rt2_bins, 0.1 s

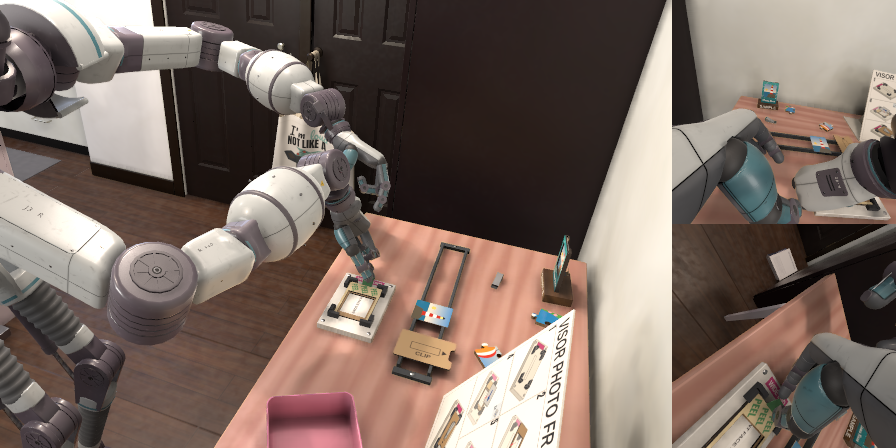R 768 165 41, 51 -46 -73, 12 87 -47, 3, tips 21 41 153, 24 74 155, 9 54 93. L 722 287 144, 6 -66 -74, -99 -11 2, 37, tips 21 -19 153, 21 -98 154, 9 -54 92. Base. Camera 878 -799 776, -16 83 -54, 97 22 4

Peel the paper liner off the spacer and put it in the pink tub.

0 128 128 128 128 128 128 255 128 130 128 128 125 128 128 128 128 128 128 128 128 128 128 176 128 128 128 128 128 128 128 128 128 128 128 128
